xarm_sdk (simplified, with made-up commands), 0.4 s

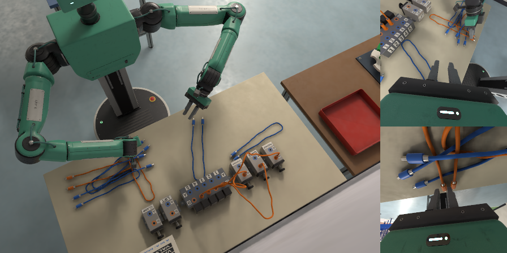R 433 -85 36, -49 2 -87, -3 -100 -1, 20. L 501 217 184, 23 -67 -71, -94 -33 1, 24. Base. Camera 1057 -62 1389, -37 19 -91, 47 88 -1
right.set_servo_cartesian([433.3, -84.9, 35.6, -179.3, 29.6, -1.4])
right.set_gripper_position(155)
left.set_servo_cartesian([501.3, 217.2, 184.3, 179.4, -44.9, -70.3])
left.set_gripper_position(186)
base.move(0.0, 0.0, 0.0)

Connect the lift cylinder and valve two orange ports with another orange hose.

right.set_servo_cartesian([431.2, -84.9, 15.8, -179.4, 29.0, -1.1])
left.set_servo_cartesian([501.3, 217.0, 184.4, 179.4, -44.9, -70.3])
base.move(0.0, -0.1, 0.0)
